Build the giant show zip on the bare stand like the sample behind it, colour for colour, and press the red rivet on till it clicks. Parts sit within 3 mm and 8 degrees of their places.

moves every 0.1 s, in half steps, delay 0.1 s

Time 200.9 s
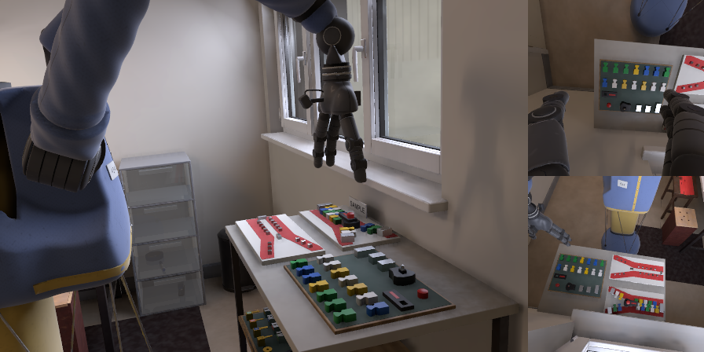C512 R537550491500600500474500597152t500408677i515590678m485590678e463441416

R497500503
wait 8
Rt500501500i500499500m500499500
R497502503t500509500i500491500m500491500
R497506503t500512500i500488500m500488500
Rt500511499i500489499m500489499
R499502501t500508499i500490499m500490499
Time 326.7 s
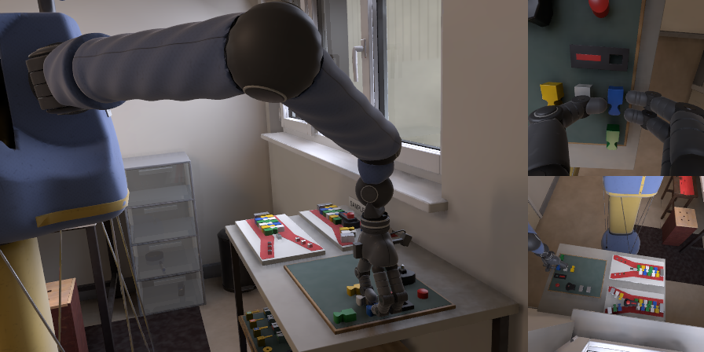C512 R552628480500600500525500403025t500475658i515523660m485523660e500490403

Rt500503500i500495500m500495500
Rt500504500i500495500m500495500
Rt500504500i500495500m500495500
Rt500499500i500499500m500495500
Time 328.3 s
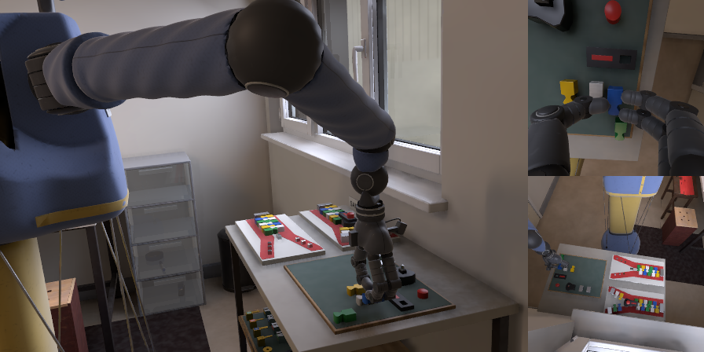C512 R550622485500600500526500403016t500478659i515517660m485516660e501489404

R464490609500494500500e542496552
R463492610500494500500
R462494609500492500500
R462496609500492500500
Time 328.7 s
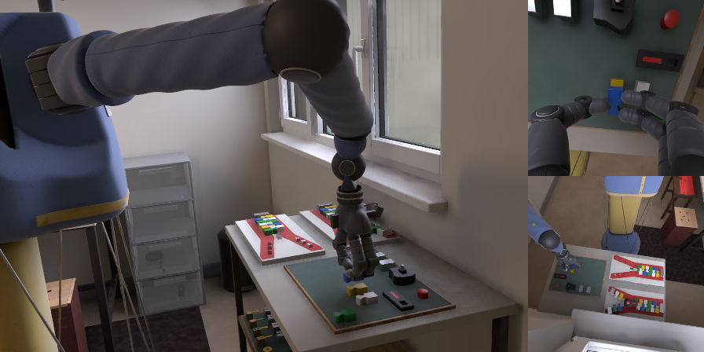C512 R543619508500600499531499405016t500478659i515517660m485516660e512486419

R463496610501492501500e538504565
R463496610501492501500e535502565
R463498610500494500500e534506569
R462500609500494500500e531510572
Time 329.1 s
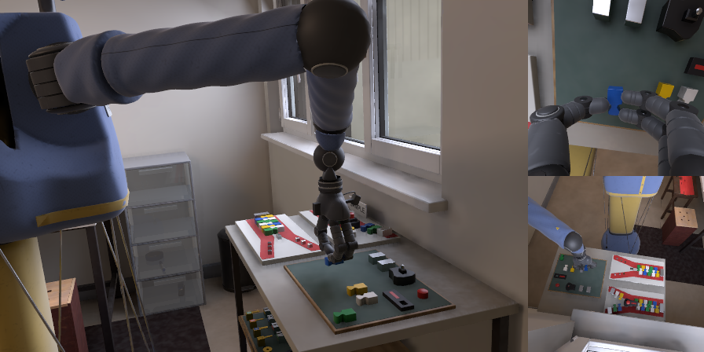C512 R535618532500600499536499407016t500478659i515517660m485516660e524485439

R460500610501492501500e527512571
R463502610501492501500e524514574
R463502610500492500500e523510576
R463502610500492500500e518512577
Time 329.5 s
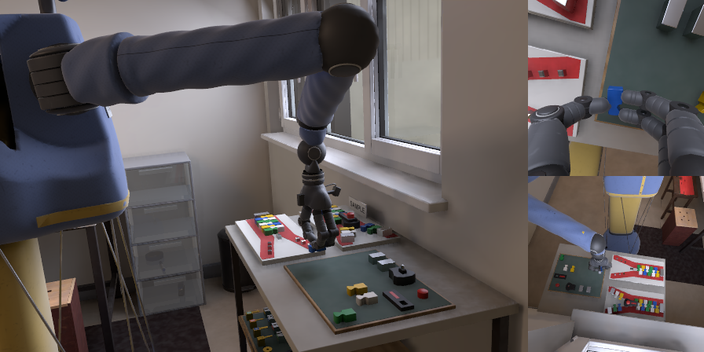C512 R527619556500600499541499409016t500478659i515517660m485516660e532486463

R462506609501494499500e514514573
R463508605501494499500
R468504596501494501500
R472506580501494501500
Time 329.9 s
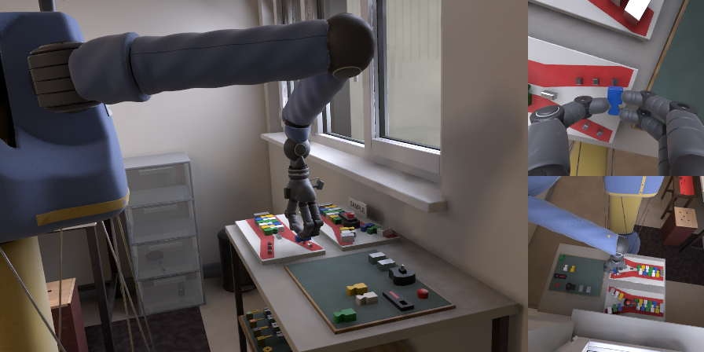C512 R519619580501600499546499411016t500478659i515517660m485516660e536487489

R480504557
R486504536501498499500
R492502517
hold
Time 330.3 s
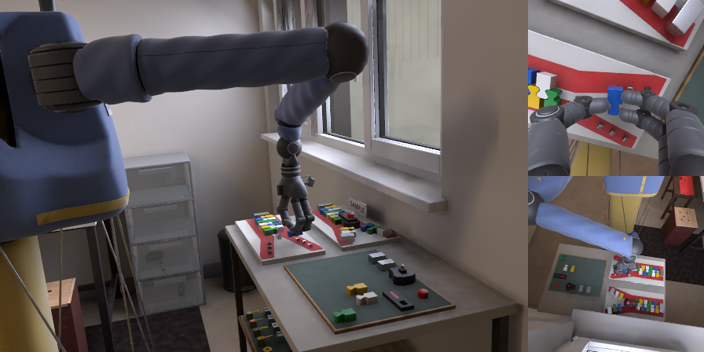C512 R515620593500600499549499413016t500478659i515517660m485516660e537490502

hold
hold
hold
hold
R499502499t500506496m500497499
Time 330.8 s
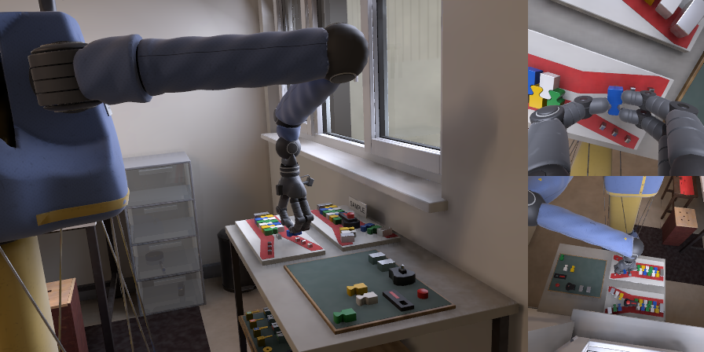C512 R515620594500600500549500413016t500478659i515517660m485516660e537490502

hold
hold
hold
R497502503
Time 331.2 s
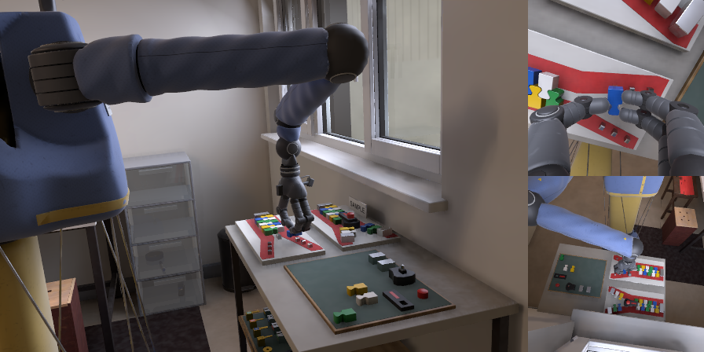C512 R515621593500600500549500413016t500478659i515517661m485516660e537490502

R497508503500498500500
R499512501501498499500
R499512501
R499512501
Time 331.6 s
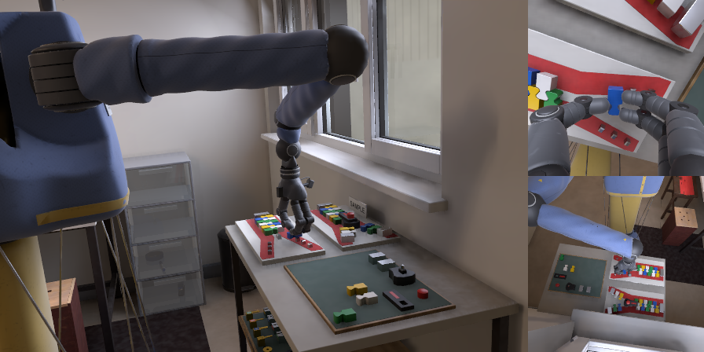C512 R515622593501600500550500413016t500478659i515517661m485516660e537491502

R497512503
R497512503
R497512500
R497512500
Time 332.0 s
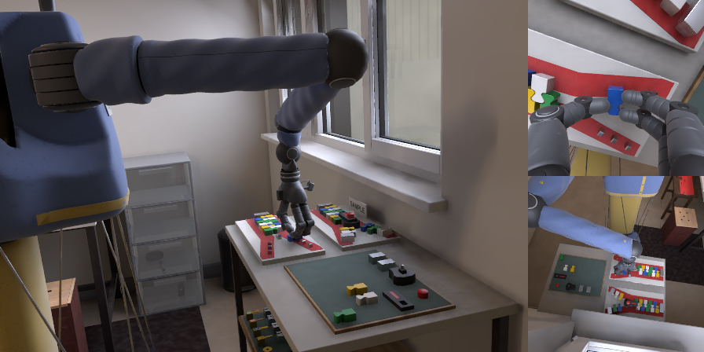C512 R515625594501600500550500413016t500478659i515517661m485516660e537493502

hold
hold
Ri500495498
R499502501t500503498i500498499m500498499
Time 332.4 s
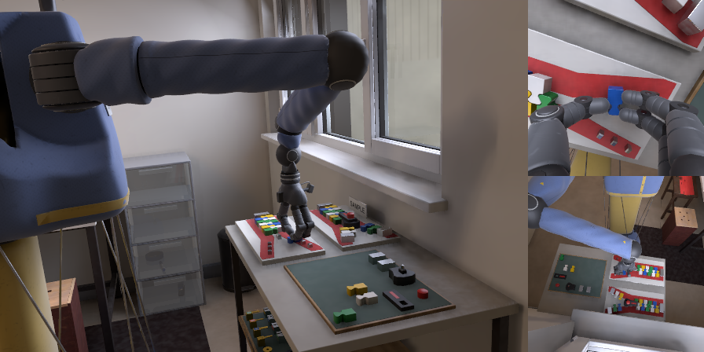C512 R515626593501600500550500413016t500478659i515517661m485516660e537494502

Rt500499500i500501500m500501500
Rt500498500i500502500m500502500
Rt500497500i500503500m500503500
R497496503t500492500i500509500m500510500e502494472
